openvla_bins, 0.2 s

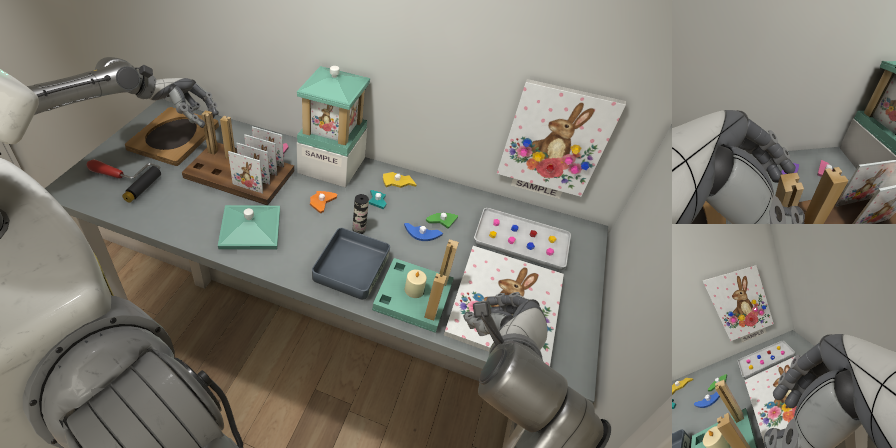R 236 140 836, -34 0 94, 90 -29 33, 30, tips 15 27 134, 25 74 135, 6 74 135, -11 74 131. L -333 -275 1341, 62 71 33, -39 64 -66, 34, tips 14 -26 134, 26 -75 136, 7 -76 135, -11 -44 71. Base. Camera 892, 3 -71 -71

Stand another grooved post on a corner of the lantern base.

128 128 128 128 128 128 74 128 128 128 128 128 128 128 128 128 128 128 128 128 128 128 128 128 128 63 129 124 128 128 133 128 128 131 128 128 128 128 128 128 128
